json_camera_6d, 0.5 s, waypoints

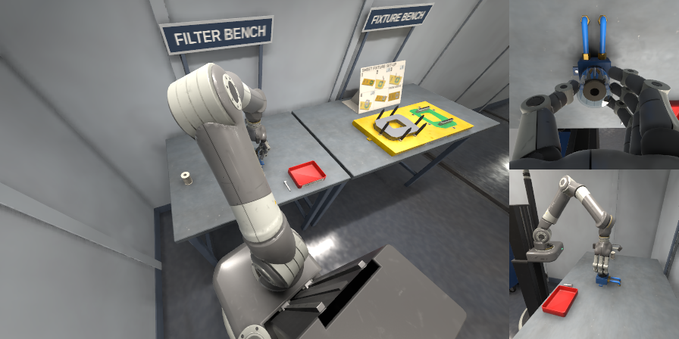R -4 -83 869, 0 64 77, 95 -23 19, 53, tips 0 -38 176, 30 32 177, 0 38 179, -30 32 177. Camera 1570, 0 -63 -77
{"arm": {"position": [-0.004, -0.083, 0.869], "rotation": [-0.302, -0.734, 0.608, 0.953, -0.234, 0.191], "gripper": 0.053, "thumb": [0.000, -0.038, 0.176], "index": [0.030, 0.032, 0.177], "middle": [0.000, 0.038, 0.179], "ring": [-0.030, 0.032, 0.177]}}

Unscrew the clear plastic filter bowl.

{"arm": {"position": [-0.003, -0.083, 0.870], "rotation": [-0.992, -0.096, 0.083, 0.127, -0.764, 0.633], "gripper": 0.038, "thumb": [0.000, -0.027, 0.174], "index": [0.030, 0.030, 0.177], "middle": [0.000, 0.029, 0.177], "ring": [-0.030, 0.029, 0.177]}}
